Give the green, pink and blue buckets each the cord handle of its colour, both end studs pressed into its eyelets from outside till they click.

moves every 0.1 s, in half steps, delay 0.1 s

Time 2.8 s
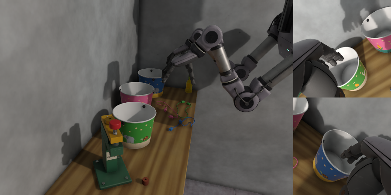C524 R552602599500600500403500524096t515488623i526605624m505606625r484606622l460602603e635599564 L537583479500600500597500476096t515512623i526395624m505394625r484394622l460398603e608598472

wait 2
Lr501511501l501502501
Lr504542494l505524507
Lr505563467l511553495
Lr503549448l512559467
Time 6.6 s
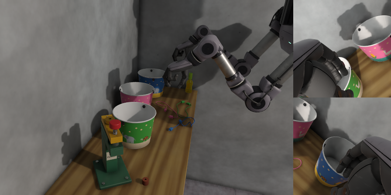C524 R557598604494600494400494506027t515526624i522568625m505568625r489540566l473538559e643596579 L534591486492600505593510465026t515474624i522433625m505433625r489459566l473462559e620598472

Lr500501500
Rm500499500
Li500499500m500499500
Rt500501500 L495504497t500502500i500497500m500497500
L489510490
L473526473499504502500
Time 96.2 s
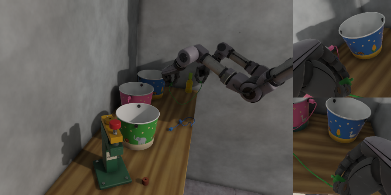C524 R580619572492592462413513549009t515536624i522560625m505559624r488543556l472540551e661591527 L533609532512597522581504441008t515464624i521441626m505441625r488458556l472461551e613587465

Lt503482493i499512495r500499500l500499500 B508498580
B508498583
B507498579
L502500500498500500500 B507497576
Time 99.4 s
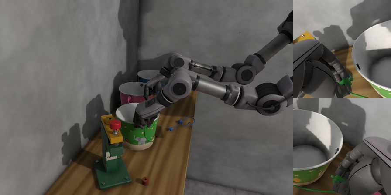C524 R507621502503597477400505507008t515536624i521559625m505558624r488543556l472540551e609576506 L500618442499598518600500504007t516464624i521442625m505442624r488457556l472460551e604575431

R448502504514510507500 L472520503496492499500
R474502502 L486510501
hold
hold
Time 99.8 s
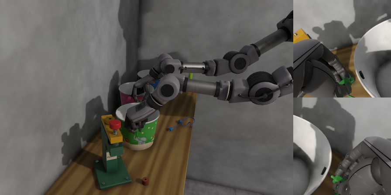C524 R497621503498599484401500513008t515536624i521559625m505558624r488543556l472540551e603568506 L495622442499599515600499509007t516464624i521442625m505442624r488457556l472460551e600570431

hold
hold
L500500500
hold
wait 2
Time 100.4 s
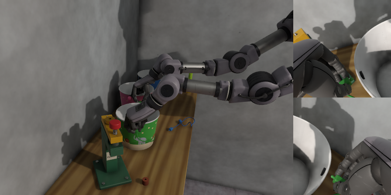C524 R497621503498599485401500513008t515536624i521559625m505558624r488543556l472540551e603568506 L495622442499599515600499509007t516464624i521442625m505442624r488457556l472460551e600570431

hold
R500500498 L500500502
R499502494500502500500 L501500506500502500500
R497502488 L501500512
R496500484 L501500514500502502500
R497500486 L500500516500502502500
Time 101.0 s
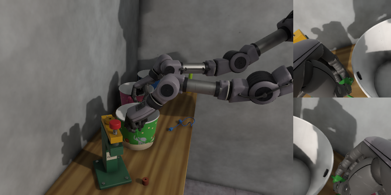C524 R497622501498599484401500514008t515536624i521559625m505558624r488543556l472540551e603567505 L495622444499599516600500508007t516464624i521442625m505442624r488457556l472460551e600570432

R499500486 L502502516
R499502488 L501500514
R499502488500500498500 L501500512502502501500
R500500490498498492500 L504502509502504516500
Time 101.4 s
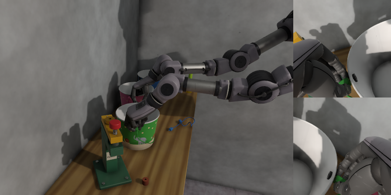C524 R496622500498599485401500514008t514536624i521558625m505558624r488543556l472540551e602566504 L495622446498599515600501507007t515464624i521442625m505442624r488457556l472460551e600570433

R498500490497496488500 L506502507502504526500
R502502491499494504500 L504504509502504508500
R504502491502494524500 L496500511500506484500
R507504488502494533500 L494500508499506471500
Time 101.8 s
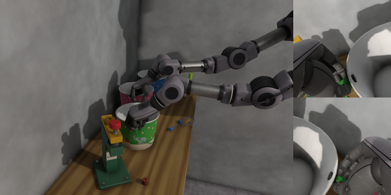C524 R496622500498599485401500511008t514536624i521558625m505558624r488543556l472540551e600563505 L494622446491598516600508505007t514464624i521442625m505442624r488457556l472460551e605575433

R508502490501496531500 L496500507499504469500
R506502490499496521500 L497500507501504477500
R500502492498496499500 L503500505502504500500
R494500493497496480500t507533484 L507500504503504520500
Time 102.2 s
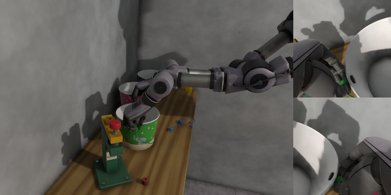C524 R496622499483597485402484508008t514536624i521558625m505558624r488543556l472540551e609576503 L494621446507599515600493501007t514465624i521442625m505442624r488457556l472460551e595561432

R495500495499496469500 L510504508503504530500
R494500493498494467500 L508502506502506533500
R494500493497496478500 L506502507501504522500
R503500493499498502500 L502502508501502498500
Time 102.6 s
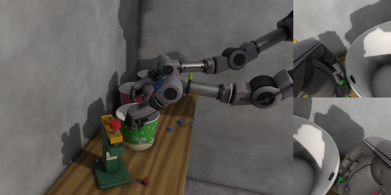C524 R496622499503599485400504505008t514536624i521558625m505558624r488543556l472540551e599560506 L495622446488598516599513498007t515465624i521442625m505442624r488457556l472460551e605576433

R508502492501498522500 L496502507500502475500
R510504489501498529500 L495500505499502469500
R506502490501500529500 L496500507499500471500
R506504492499500523500 L498500509499500478500
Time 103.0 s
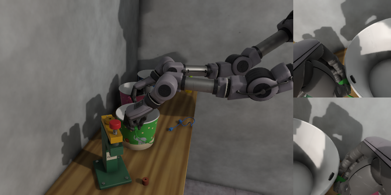C524 R496622499485598486401486505008t514536624i521558625m505558624r488543556l472540551e608574504 L494622447506599516600494498007t514465624i521442625m505442624r488457556l472460551e595562432

R502502491499500502500 L504502507501500496500
R498500492496500484500 L506502507502500516500
R496500493497500478500 L510504508503500522500
L508502508501500514500
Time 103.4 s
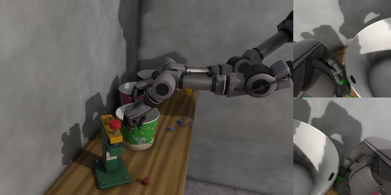C524 R496622499490598485401491505008t514535624i521558625m505558624r488543556l472540551e606571504 L494621447500599515600500498007t514465624i521442625m505442624r488457556l472460551e599568432

Rt508533484 L504502507
hold
hold
hold
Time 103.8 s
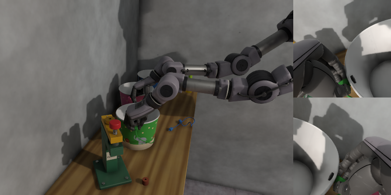C524 R496622499492599485400493505008t515535624i521558625m505558624r488543556l472540551e605570504 L494622447498599515600502498007t514465624i521442625m505442624r488457556l472460551e600569432

R501502496 L503502503
R501502498 L502502501
R502502501 L501502498
R503502503 L501502496
R501502504500500498500
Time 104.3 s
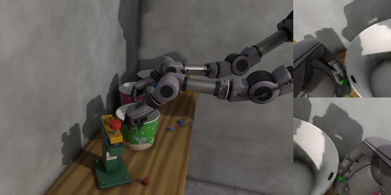C524 R496622499492599485400493505008t516535624i521558625m505558624r488543556l472540551e605570505 L494622446498599516600502498007t515465624i521442625m505442624r488457556l472460551e600570432

hold
hold
hold
Rt503518494i499490497m500493497 Lt503482494i499510496m500508496
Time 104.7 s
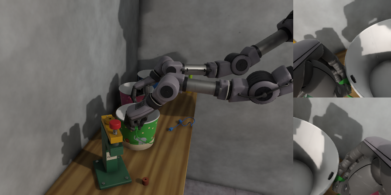C524 R496622499493599485400493505008t516535624i521558625m505557624r488543556l472540551e605570505 L494622446498599516600502498007t515465624i521442625m505442624r488457556l472460551e600570432

Rt499500500i500499500m500499500 Lt499500500i500501500m500501500
Rt500499500i500501500m500501500 Lt500501500i500499500m500499500
hold
Rt500500499i500501499m500501499 Lt500500499i500499500m500499500
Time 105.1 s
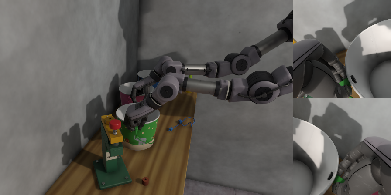C524 R496622500493599485400493505012t516533625i522560625m505559625r488543556l472540551e605570505 L494622446498599516600502498012t515467624i522440625m505440625r488457556l472460551e600570432

Rm500501500 Li500499500m500499500
Rt500496500i500505500m500505500 Lt500504500i500495500m500495500
Rt499492500i501508500m500508500r500498504l500499504 Lt500508500i501492500m500492500r500502505l500502504
Rt499493500i501506500m500507500r500499505l501498505 Lt500506500i501494500r500503506l501503505
Rt499497500m500503501r500499505l501498506 Lt500503500m500497500r500503507l501502506
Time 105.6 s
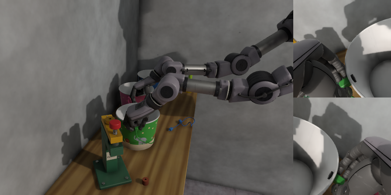C524 R496622500493599485400494505024t516527624i522566625m505566624r488542558l472539553e605570505 L495622446498599516600502498023t515473624i522434625m505434625r488458558l473461553e600570432

Ri500500501r500499505l500499504 Lr500501505l500501504
Rr500499504l500500503 Lr500500504l500500503
Rr500499504l500500502
hold
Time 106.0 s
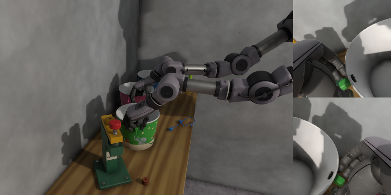C524 R496622500493599485400493505027t515526624i522568626m505567625r489541564l473538558e605570505 L495622446498599516600502498026t515474624i522433625m505432625r489460565l473463558e600570432

R500494502 L500494498
R501486506 L501488494
R502474508 L502474491
R504458509 L502458491
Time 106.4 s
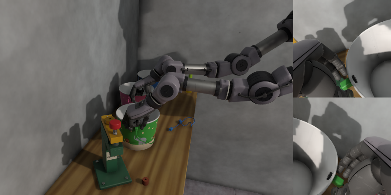C524 R497621500493599485400493505026t515526624i522567626m505567625r489540566l473538559e605570505 L495621445498599516600502498026t515474624i522433625m505432625r489460566l473462559e600570432

R510448506 L508448492
R521448501 L519448493
R524458498 L524458496
R520470499 L520470499
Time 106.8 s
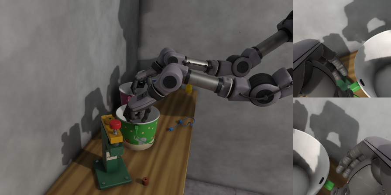C524 R500609501492599485400493505026t515526624i522567626m505567625r489540566l473538559e608574504 L497609444498599516600502498026t515474624i522433625m505433625r489460566l473462559e603573432

R510484500 L510482500
R504492499
hold
L500500500
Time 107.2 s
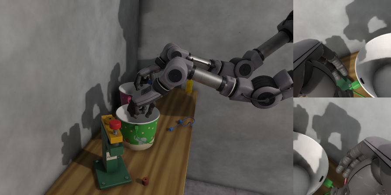C524 R502606501493599485400493505026t515526624i522567626m505567625r489540566l473538559e609575503 L500606444498599516600502498026t515474624i522433625m505433625r489460566l473462559e604574433

hold
B498499497
B492495487
B484490472
B476486458
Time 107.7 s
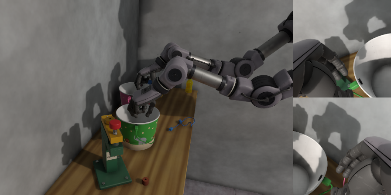C524 R503606504492599485400493506026t515526624i522567626m505567625r489540566l473538559e610575505 L500606446499599516600502496026t515474624i522433625m505433625r489460566l473462559e605574435

B468482446
B462478436
B458476429
B456475425
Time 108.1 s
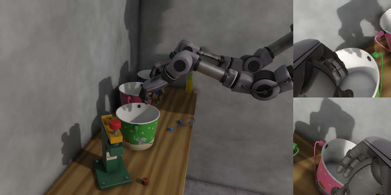C524 R528606542490599486403493524026t515526624i522567626m505567625r489540566l473538559e638575527 L515606486502599516598502479026t515474624i522433625m505433625r489460566l473462559e618574459

B456476426
B457477428
B461479434
B465481441
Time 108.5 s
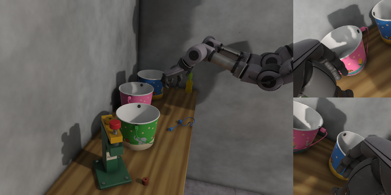C524 R568606582487599489410493544026t515526624i522567626m505567625r489540566l473538559e671575542 L543606530505599515591502458026t515474624i522433625m505433625r489460566l473462559e637574481

R498500499 B472484452
B480488465
B489493479
hold
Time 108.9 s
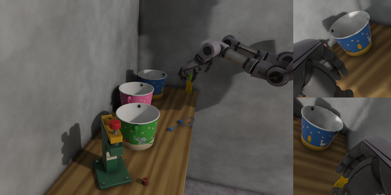C524 R594606600486599490416493555026t515526624i522567626m505567625r489540566l473538559e687575547 L563606551507599514585502448026t515474624i522433625m505433625r489460566l473462559e647574489

hold
hold
hold
hold
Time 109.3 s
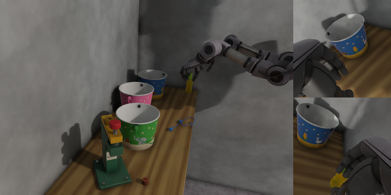C524 R596606601486599491417493556026t515526624i522567626m505567625r489540566l473538559e689575548 L564606553507599514585502447026t515474624i522433625m505433625r489460566l473462559e648574490

hold
hold
L499506494498498500500
L494514485498494500500
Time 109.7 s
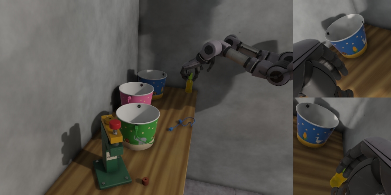C524 R596606602486599491417493556026t515526624i522567626m505567625r489540566l473538559e689575548 L564606553507599514585502447026t515474624i522433625m505433625r489460566l473462559e648574490

L488534466495484503500
L481552447491474504500
L478566435489470505500
L475568430489468505500
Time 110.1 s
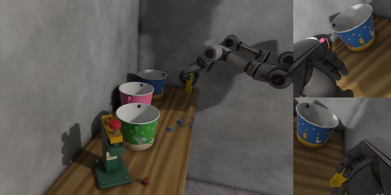C524 R596606602486599491417494556026t515526624i522567626m505567625r489540566l473538559e689575548 L562614545503599510591501458026t515474624i522433625m505433625r489460566l473462559e650579486

L473568428489466505500
L473570430486466503500
L474568432486468501500
L474568432486468501500
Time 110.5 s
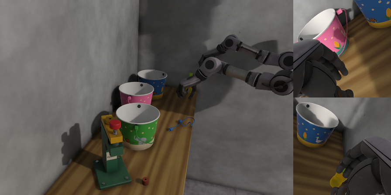C524 R596606602486599491417493556026t515526624i522567626m505567625r489540566l473538559e689575548 L557627531500600503598501479026t515474624i522433625m505433625r489460566l473462559e650582482

L475564436488470501500
L477560440488472501500
L484540457492480500500
L491522478496488501500
